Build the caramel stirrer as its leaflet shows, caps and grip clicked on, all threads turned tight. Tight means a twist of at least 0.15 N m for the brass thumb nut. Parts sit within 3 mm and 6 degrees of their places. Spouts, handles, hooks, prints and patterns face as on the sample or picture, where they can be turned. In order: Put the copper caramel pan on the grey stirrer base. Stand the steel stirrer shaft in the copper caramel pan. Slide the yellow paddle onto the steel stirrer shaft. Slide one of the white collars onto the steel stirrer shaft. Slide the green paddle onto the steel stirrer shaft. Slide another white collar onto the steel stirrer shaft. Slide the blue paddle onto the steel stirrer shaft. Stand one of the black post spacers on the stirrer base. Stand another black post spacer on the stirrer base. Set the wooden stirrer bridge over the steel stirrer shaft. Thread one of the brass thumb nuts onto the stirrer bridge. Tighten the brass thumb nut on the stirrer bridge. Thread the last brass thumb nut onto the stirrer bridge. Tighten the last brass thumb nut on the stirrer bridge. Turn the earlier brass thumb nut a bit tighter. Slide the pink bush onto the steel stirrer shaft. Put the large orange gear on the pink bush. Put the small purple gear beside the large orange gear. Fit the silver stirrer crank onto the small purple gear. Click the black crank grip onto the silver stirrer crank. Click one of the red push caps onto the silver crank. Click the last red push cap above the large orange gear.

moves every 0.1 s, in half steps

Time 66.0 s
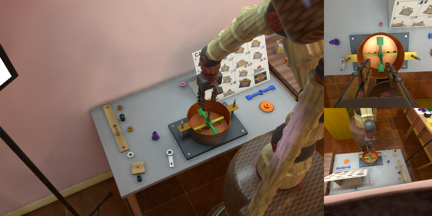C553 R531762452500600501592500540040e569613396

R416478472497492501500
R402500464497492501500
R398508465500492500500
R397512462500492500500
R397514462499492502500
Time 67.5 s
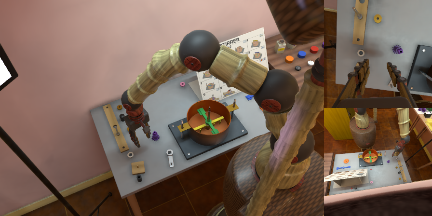C553 R455793426501600500581499558050e518641399

R423566471500492504500
R433562473498494504500
R454546481
R472530489501498503500
R489512495
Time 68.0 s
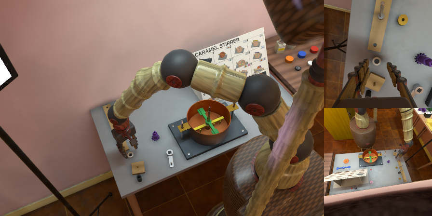C553 R441806422501600500579499562050e505655398

hold
R503496499499500502500
hold
hold
hold
hold
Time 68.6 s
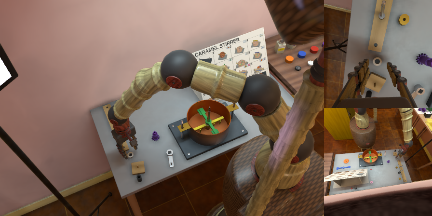C553 R441806421500600500579500562050e505656398

R502502501500500500490
R500508500
R497518501
R497526501
R500528500
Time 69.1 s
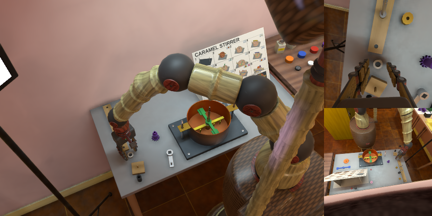C553 R440812422500600500579500562046e503659398

R502522501
R504512500
R504504500
hold
R503498499
R503496499500500500483
hold
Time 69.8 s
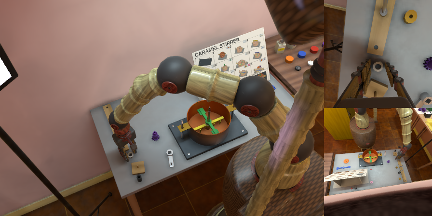C553 R440815422500600500579500562040e501662399

R503496499
hold
hold
hold
hold
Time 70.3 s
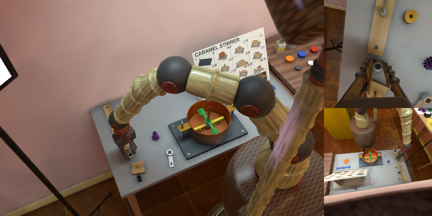C553 R440815422500600500579500562027e501662399

hold
R503496499499500502494
hold
hold
hold
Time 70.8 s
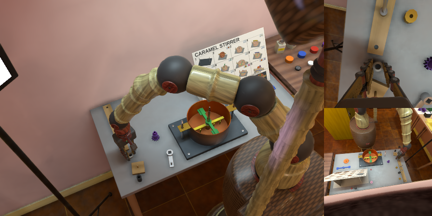C553 R440815422500600500579500561027e501662399

hold
hold
hold
R508480501
R516460504
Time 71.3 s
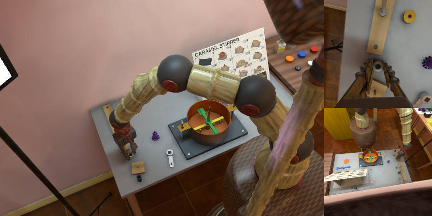C553 R441812422499600500579501562027e502661399

R538438513500502500500
R563428521501506498500
R579424528501506498500
R586428528501506498500
R587430529498508499500
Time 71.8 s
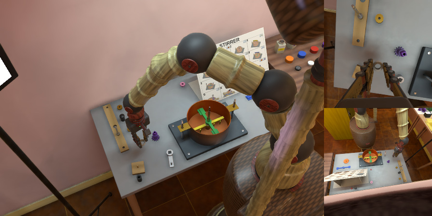C553 R459794428499600500582501558027e516644400

R589432530499508497500
R589432530501508498500
R587432529501506498500
R587430529499506497500
R589432532499508497500
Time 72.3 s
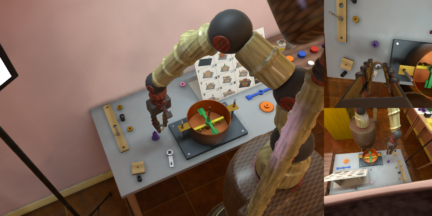C553 R480778435499600500585501553027e537627400

R590436533501508498500
R594442534501506498500
R599456534501508498500
R604470536499508497500
R608478538500508496500
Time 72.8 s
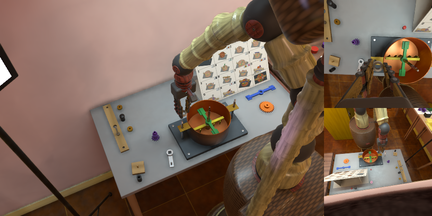C553 R509765446499600500589501546027e556617397

R608480538502510496500
R607482535501510498500
R603482533501508498500
R581486529501506498500
R557492519
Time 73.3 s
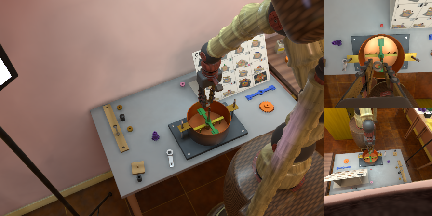C553 R533761454499600500592501540027e569613396

R529496509502502496500
R509496504
hold
hold
hold
hold
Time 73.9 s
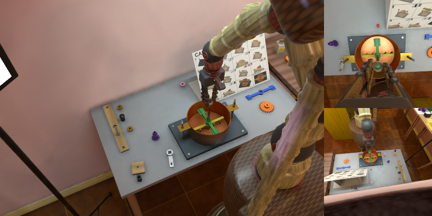C553 R535761455500600501592500539027e570613396

R503504497
R504510495
R504516491
R504520491
R504524495
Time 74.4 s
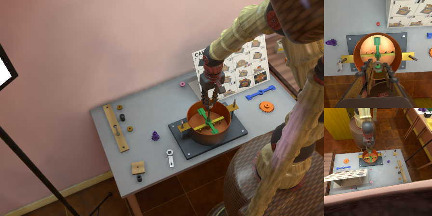C553 R536765454500600501592500539027e569614397

R503526497
R503532499
R503542499
R502550501499500502500
R502556501
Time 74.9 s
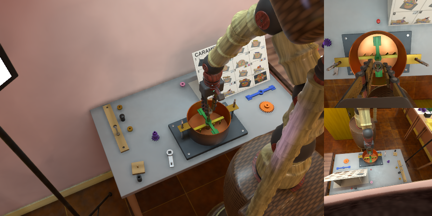C553 R536778454500600500592500539027e565619405

R503560499500500500500
R503558497
R503550499
R503542499
R503530499
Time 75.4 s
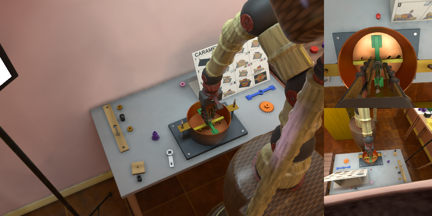C553 R536792454500600500592500539027e559628415

R503518499
R503508499
R503504499
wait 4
R503498499500500500513
hold
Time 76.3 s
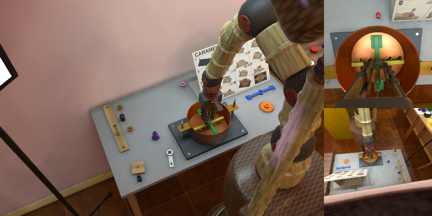C553 R536795454500600500592500539027e558630417

hold
hold
hold
hold
hold
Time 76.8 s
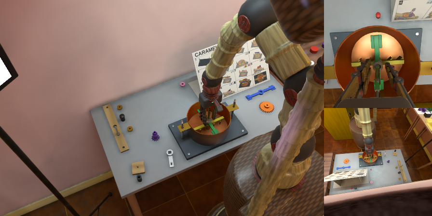C553 R536795454500600500592500539040e558630417

hold
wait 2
R501478498
R501454498
R502422501
R503400499
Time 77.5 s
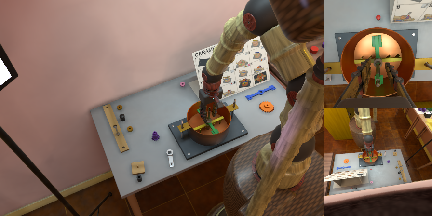C553 R536786454500600500592500539040e561624411

R503388499
R507390503500502500511
R525414519500514500500
R547442534498528499500
R570474550498540499500
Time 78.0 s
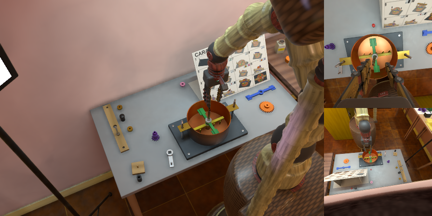C553 R541762457500600501596500530042e572613397

R586496563498548499500
R593512564500552500500
R593518564501552498500
R590528560501550498500
R588538560501548498500
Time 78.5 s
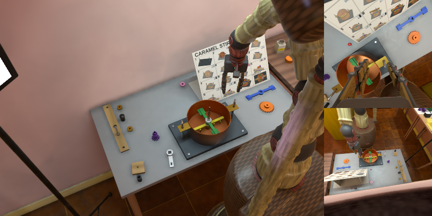C553 R564765474499600499599501484051e579616408

R584548558502546496500
R579556554502546496500
R578560553503546499500
R578560553503544499500
R578560551502544496500
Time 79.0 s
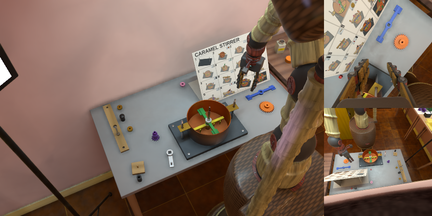C553 R586780490499600499583501444051e587627427

R578560553502544496500
R576560553503544499500
R576562553503544499500
R573562549503542497500
R568562545502538496500
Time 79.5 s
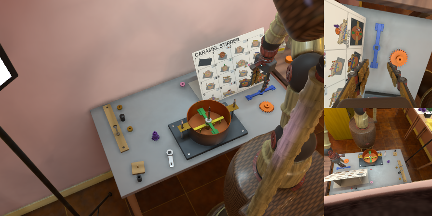C553 R607797504499600499554500416051e599643443

R547552532501528498500
R527540518503518499500
R510518506
R503504499
hold
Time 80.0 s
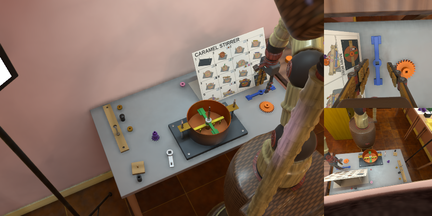C553 R614806509500600500541500409051e603651450

hold
hold
hold
R497496497
hold
hold
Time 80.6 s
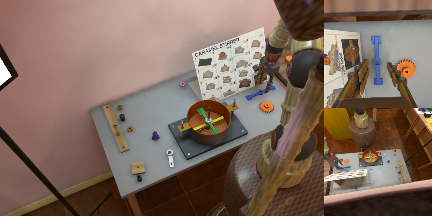C553 R614806509500600500541500409051e603651450

hold
R499502497500500500490
R497508497
R496518498
R496526498
R497528497
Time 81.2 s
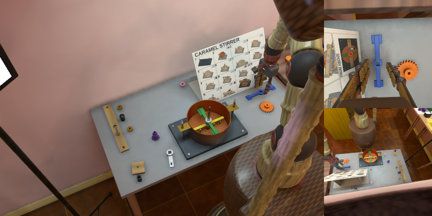C553 R613811510500600500541500409044e603654452

R499522497
R499514497
R499506497
hold
hold
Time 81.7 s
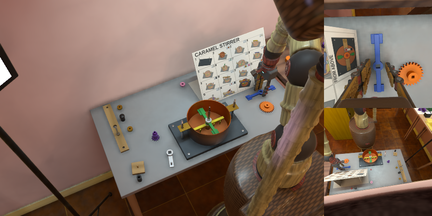C553 R613815510500600500541500409041e603657453

R499496497500502500483
hold
hold
hold
hold
